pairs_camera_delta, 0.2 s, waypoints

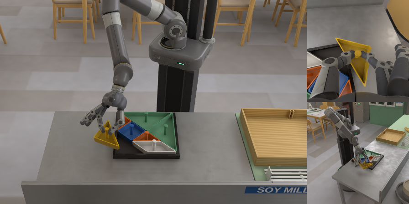R -212 124 1752, -26 96 -5, -96 -25 13, 10, tips 0 -19 176, 30 110 168, 0 15 178, -30 103 172. Base. Camera 1301, 3 -78 -62

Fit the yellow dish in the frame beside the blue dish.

position x=+37 y=+6 z=-5 rotation rx=+0.2 ry=-9.1 rz=-7.8 grip=-10 thumb thumb_x=+0 thumb_y=+4 thumb_z=-1 index index_x=+0 index_y=-7 index_z=+4 middle middle_x=+0 middle_y=-8 middle_z=-3 ring ring_x=+0 ring_y=-1 ring_z=+0 | base forward=+0 left=+0 turn_left=+0.0
